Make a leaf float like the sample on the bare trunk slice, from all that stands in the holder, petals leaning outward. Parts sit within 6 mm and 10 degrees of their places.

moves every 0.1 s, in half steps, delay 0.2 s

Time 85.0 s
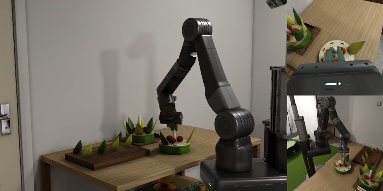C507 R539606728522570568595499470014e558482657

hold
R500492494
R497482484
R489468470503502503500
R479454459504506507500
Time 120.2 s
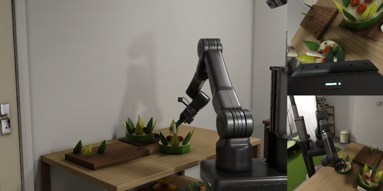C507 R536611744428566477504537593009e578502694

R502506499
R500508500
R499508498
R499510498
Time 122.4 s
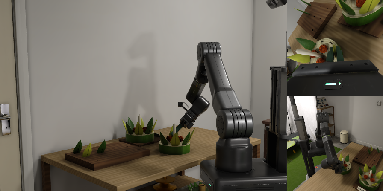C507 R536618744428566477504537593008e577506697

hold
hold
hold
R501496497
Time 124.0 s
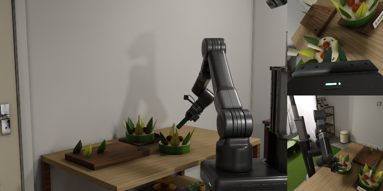C507 R545607747428566478504535593021e582502694

R487462493506496500500
R480460490509496501500
R469458482509494503500
R455460478512490505500
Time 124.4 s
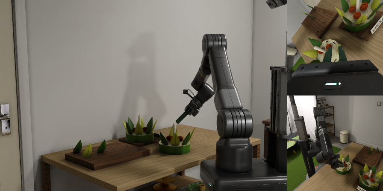C507 R543600746428567480502531595021e582497689

R444462474516488505500
R431466467518486509500
R418472461518482509500
R409482457518480509500
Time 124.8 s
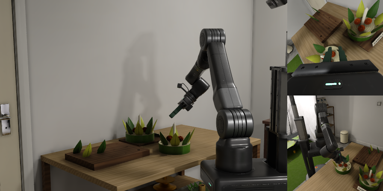C507 R533591741427566482494521598021e579491682

R403488453518478509500
R401494451516478510497
R398498450514478510500
R398504450513478508500
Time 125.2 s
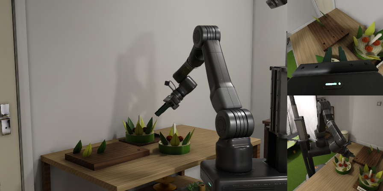C507 R513588732426564479478507597021e571488675

R398508450513478508500
R398512450511478509500
R400514450512478511500
R400518450512478511500
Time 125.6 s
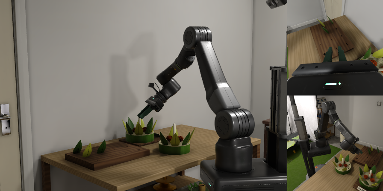C507 R490589722426562472462496592018e561489673

R400522450512480511500
R403524451512482511500
R403526453512482511500
R403530453512482511500
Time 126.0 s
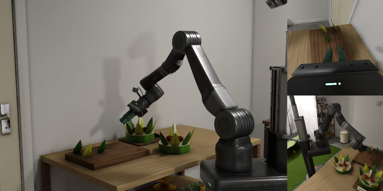C507 R468594712427559466449485584018e549494672

R403534453512484513500
R408538453514486512500
R410542455515486514500
R418546459515488514500
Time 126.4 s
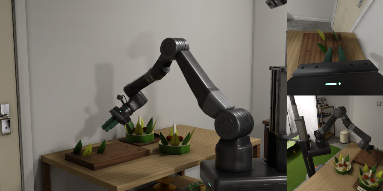C507 R447601702427556462440473575018e535502672

R430550465514492512500
R450540474509496508500
R472524484506498505500
R489510491
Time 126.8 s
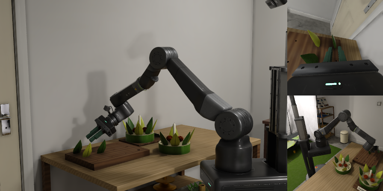C507 R430612694425554462437460566018e523512671

R497502497
hold
R502498499
hold
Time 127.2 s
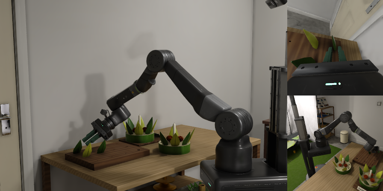C507 R427615693425554462437458565018e520515670

hold
hold
R504496499
hold
R504498499
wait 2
R491506492
R478516484
R465526475
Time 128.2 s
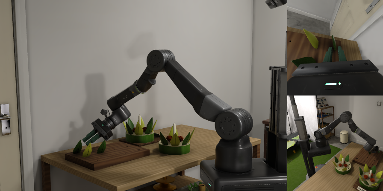C507 R427614693425554462437458565018e520515670

R460528473500498500500
R468522479
R483512486
R494502494
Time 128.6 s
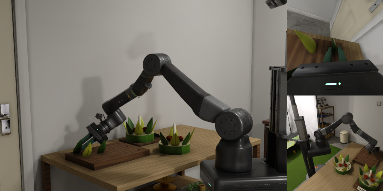C507 R420620689425554462437458565018e515520669

hold
hold
R504498499500500500490
hold
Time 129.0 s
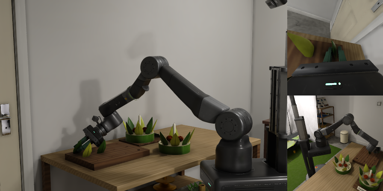C507 R418622688425554461437458565018e513522668

hold
hold
hold
hold
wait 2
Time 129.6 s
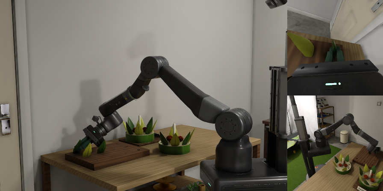C507 R418621688425554461437458565010e513522668

R501492497
R501482497
R503466497
R504452499503498501500
R502444499507496502500
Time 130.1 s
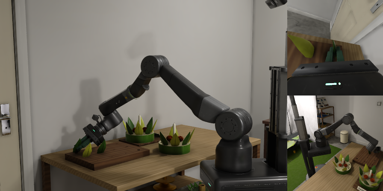C507 R418619688425554461437458565009e513521668

R504446499511490503500
R506456498520484504500
R509466501526480504500
R511470503530478503500
